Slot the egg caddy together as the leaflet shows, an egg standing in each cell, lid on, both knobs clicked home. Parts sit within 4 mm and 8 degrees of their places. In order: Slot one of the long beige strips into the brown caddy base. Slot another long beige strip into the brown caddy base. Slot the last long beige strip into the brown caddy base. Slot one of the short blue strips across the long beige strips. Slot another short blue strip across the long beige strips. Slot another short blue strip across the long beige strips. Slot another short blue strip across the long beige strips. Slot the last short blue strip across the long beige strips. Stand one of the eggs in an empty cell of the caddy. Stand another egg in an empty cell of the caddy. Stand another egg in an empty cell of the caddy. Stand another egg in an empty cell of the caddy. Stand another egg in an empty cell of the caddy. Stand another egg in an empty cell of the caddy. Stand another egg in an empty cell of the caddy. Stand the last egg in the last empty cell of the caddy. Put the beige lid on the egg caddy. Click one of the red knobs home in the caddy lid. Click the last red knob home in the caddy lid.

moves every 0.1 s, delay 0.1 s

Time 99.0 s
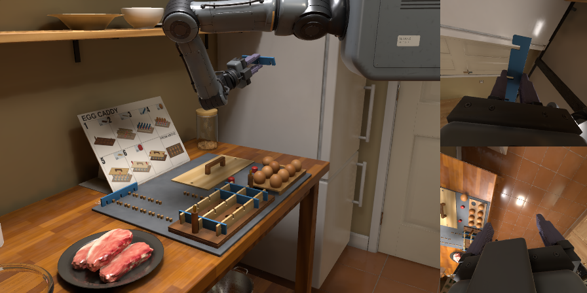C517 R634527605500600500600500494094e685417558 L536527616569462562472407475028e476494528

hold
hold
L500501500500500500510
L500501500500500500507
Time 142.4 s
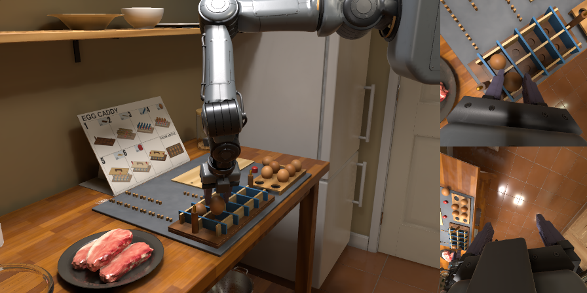C517 R659527589500600500600500494094e710417542 L497612494490588547598500521040e500493507

L501520500
L500517500
L500512500
L499507500500500501510
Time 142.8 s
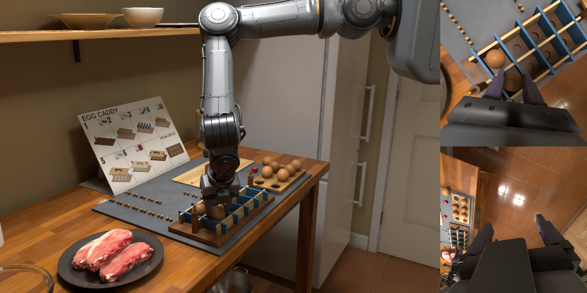C517 R659527589500600500600500494094e710417542 L498619494491588546598499521040e501499505

L500504500500500500504
hold
hold
hold
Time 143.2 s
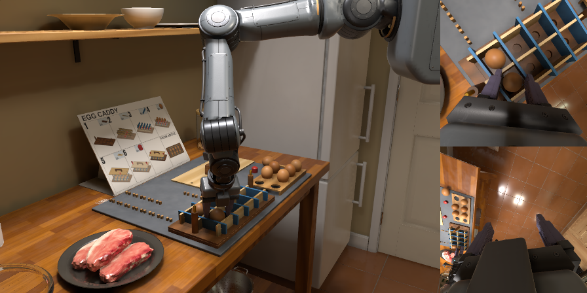C517 R659527589500600500600500494094e710417542 L498620495491588546598499521049e501500505

hold
hold
hold
L500487500
L501473502500500500510
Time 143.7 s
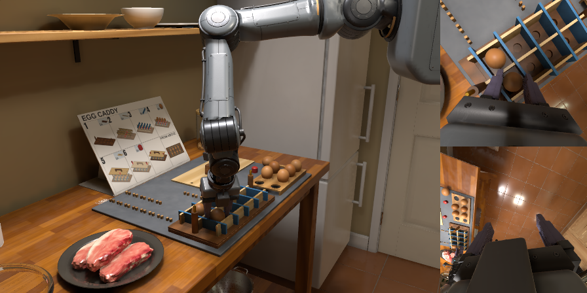C517 R659527589500600500600500494094e710417542 L498620494491588546598499521044e500498505

L504464509
L510463519
L516474532e503458509
L521488542e504465507
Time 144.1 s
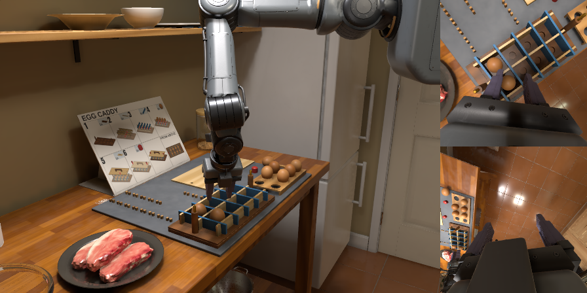C517 R659527589500600500600500494094e710417542 L500605500490588546598500521051e501481510

L525496546500500500500
L524499546
L524500547
L524500547
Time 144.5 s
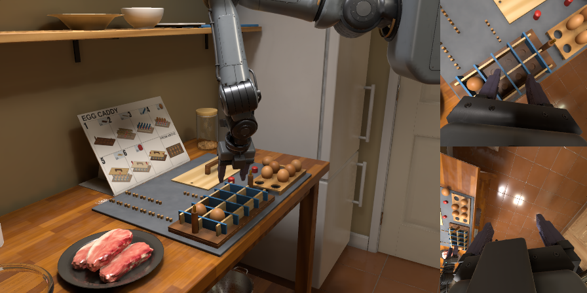C517 R659527589500600500600500494094e710417542 L510603518490588546598500521054e502473512

L524500547499501500500
L524500547
L524500547
L524500546
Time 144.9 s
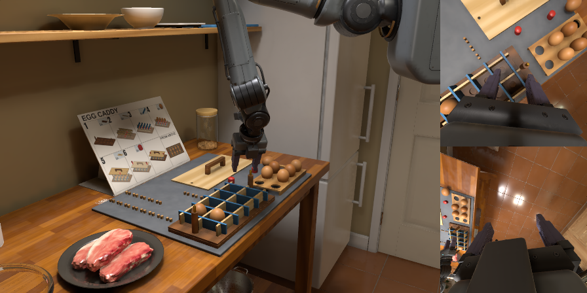C517 R659527589500600500600500494094e710417542 L520603539490589545598500520054e503470513

L524500546
L524500546499500500500
L525500546
L523501544
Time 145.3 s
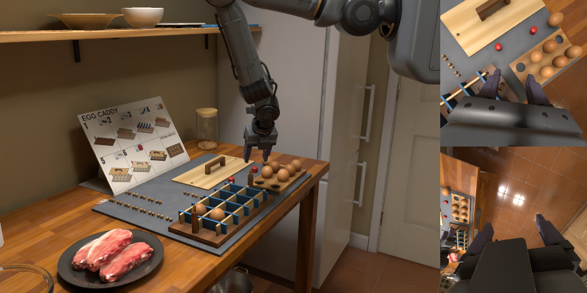C517 R659527589500600500600500494094e710417542 L532603562490589545598501520054e502476513

L519504539
L516509532
L512515522
L508519515
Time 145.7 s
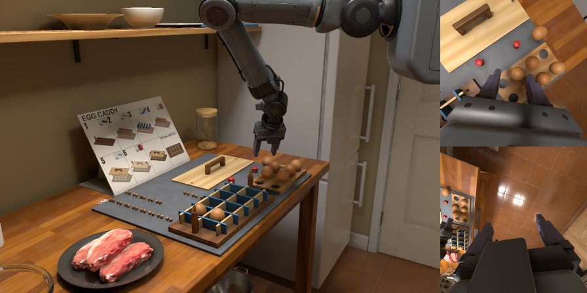C517 R659527589500600500600500494094e710417542 L540606578490589545598500520054e501491515

L504518508
L502514503
L500508499
L500503499
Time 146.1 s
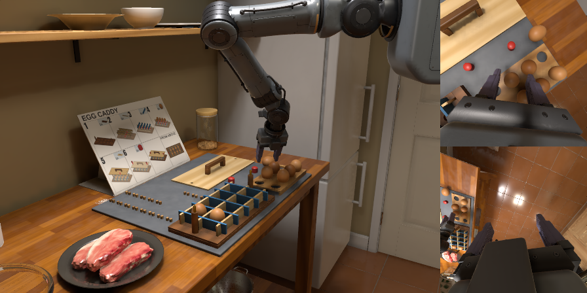C517 R659527589500600500600500494094e710417542 L542613581490589545598500521054e501498516

hold
hold
L500505500501500500500
L500512500502499500500
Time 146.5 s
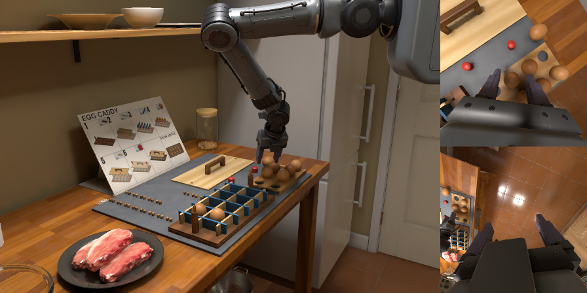C517 R659527589500600500600500494094e710417542 L542613581490589545598500520054e501498516

L500518499
L500519500501500500482
L500513500
L500506500
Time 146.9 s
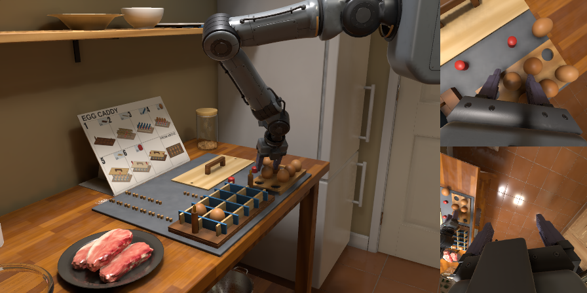C517 R659527589500600500600500494094e710417542 L542621581490588546598500521054e502504515

L499502500
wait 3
L500501500500500500495
hold
hold
L500487500500500500508
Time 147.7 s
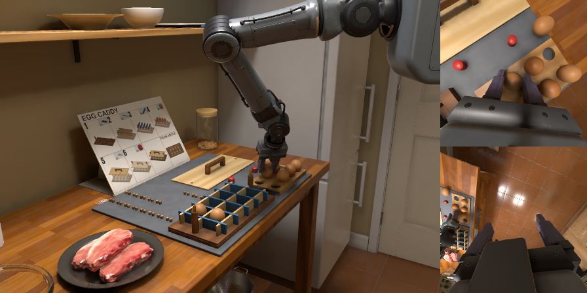C517 R659527589500600500600500494094e710417542 L542621581490588547598500521039e502505515

L500472499
L496459497
L493454491
L485457481
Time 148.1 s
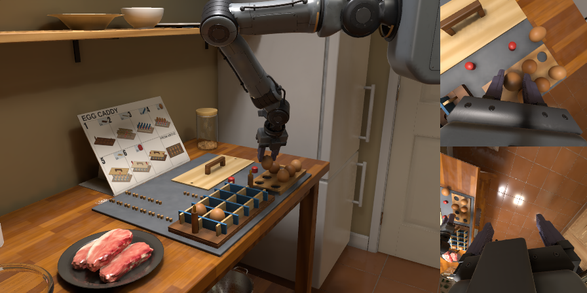C517 R659527589500600500600500494094e710417542 L541608579490588547598500521040e501495515

L479466471
L474479463e509448492
L470490459e509461493
L468497458e508474497
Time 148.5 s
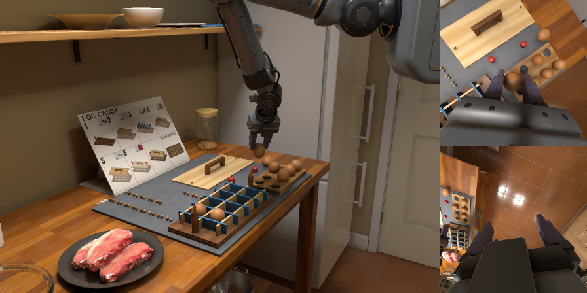C517 R659527589500600500600500494094e710417542 L531595566490588546598500521040e503469512

L467501457e505482498
L468503457
L468503457
L468503457
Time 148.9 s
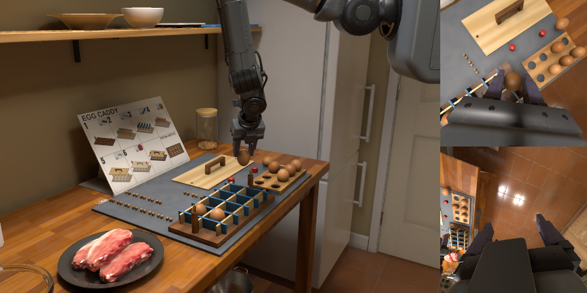C517 R659527589500600500600500494094e710417542 L517596547490588547598500521040e506461511

L467503457
L469506458
L471508460
L474512464
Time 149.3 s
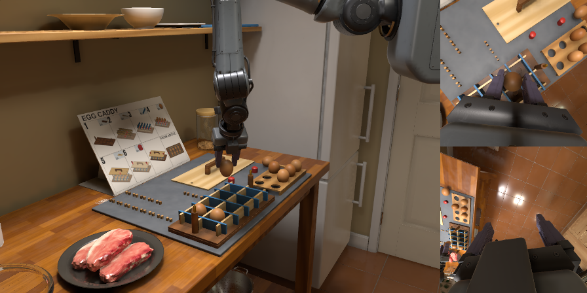C517 R659527589500600500600500494094e710417542 L503598528490588547598500521040e505462511

L478516470
L484519479
L489520486
L494518493
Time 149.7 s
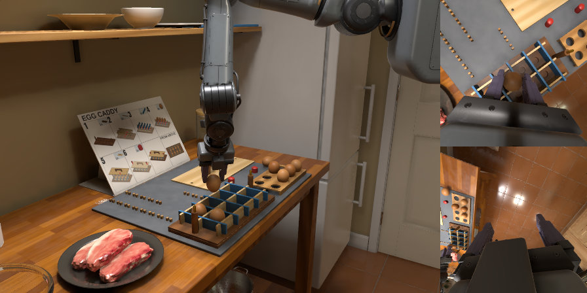C517 R659527589500600500600500494094e710417542 L494605516491588547598499521040e502473509

L498514497
L499508500
hold
L500500500
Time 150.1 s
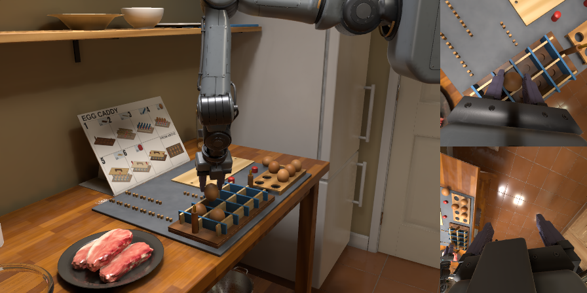C517 R659527589500600500600500494094e710417542 L493610515490588547598500521040e501479509

hold
L500501500
L500509500499500500500
L500517500
L501519500
L500517500
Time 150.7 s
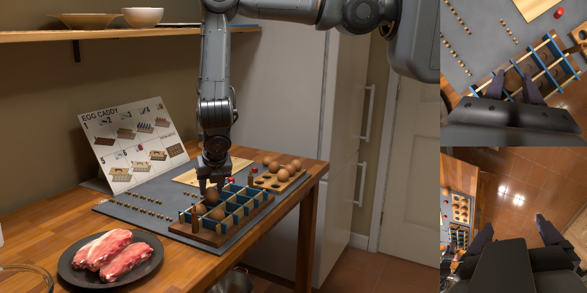C517 R659527589500600500600500494094e710417542 L493614515490588546598500521040e501483509

L500513500
L500508500500500500510
L500503500500500500504
L500501500
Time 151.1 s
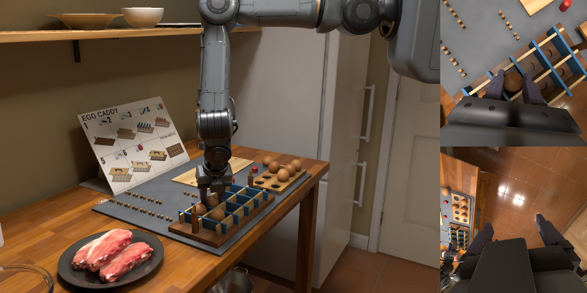C517 R659527589500600500600500494094e710417542 L493620515490588546598500521040e500488508

hold
hold
hold
hold
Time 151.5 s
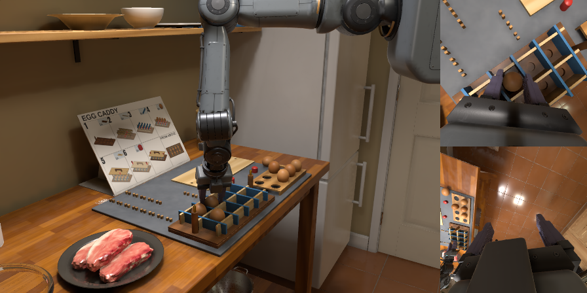C517 R659527589500600500600500494094e710417542 L493620515490588546598500521044e500489508

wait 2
L500487500
L501473501500500500510
L504462505
L513460512
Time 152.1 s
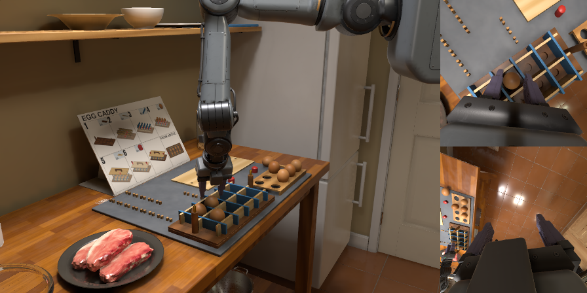C517 R659527589500600500600500494094e710417542 L494610516490588546598500521044e501478509

L523471522
L532486530
L538496535
L538500535
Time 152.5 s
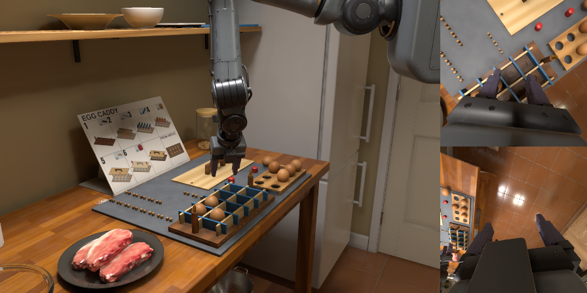C517 R659527589500600500600500494094e710417542 L507602528490588546598500521054e503467510

L539502535
L538503535500500500500
L538503536
L538503535
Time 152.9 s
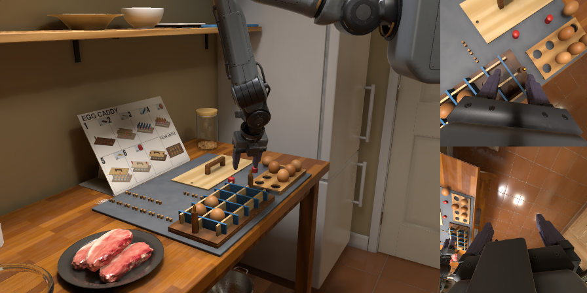C517 R659527589500600500600500494094e710417542 L522603542490588546598500521054e503469511

L538503535500500501500
L538503535
L538502534
L536502533
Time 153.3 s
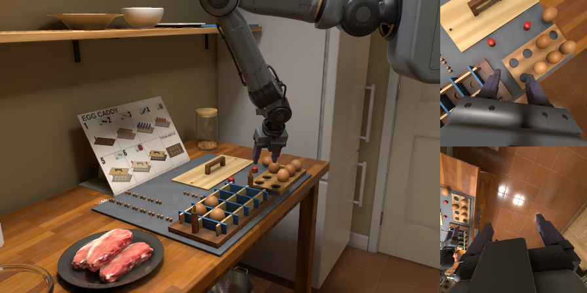C517 R659527589500600500600500494094e710417542 L538604557489588546598501521054e501478511

L532505530
L527508525
L521512519
L515515513
